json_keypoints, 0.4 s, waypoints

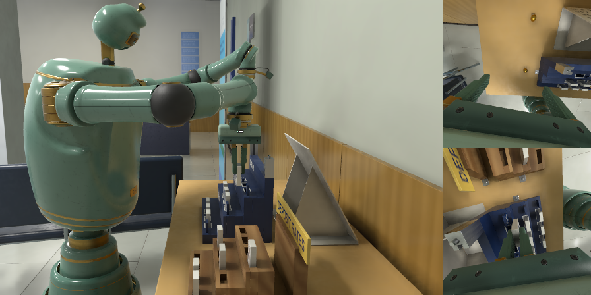R 489 -88 197, 0 0 -100, -98 -18 0, 11. L 477 352 323, 0 0 -100, 0 -100 0, 110. Base. Camera 580 -1152 441, -13 98 -17, 99 13 1
{"right": {"points": [489.5, -87.9, 317.1, 504.4, -85.5, 197.1, 474.0, -91.0, 197.2]}, "left": {"points": [477.2, 351.7, 442.6, 477.1, 286.9, 322.6, 477.0, 416.9, 322.7]}, "base": [0.0, 0.0, 0.000]}

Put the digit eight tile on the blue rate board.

{"right": {"points": [488.1, 31.3, 331.2, 498.2, 33.5, 211.2, 478.6, 29.9, 211.1]}, "left": {"points": [477.1, 351.9, 442.6, 477.0, 286.9, 322.6, 476.9, 416.9, 322.6]}, "base": [0.2, 0.2, 0.000]}
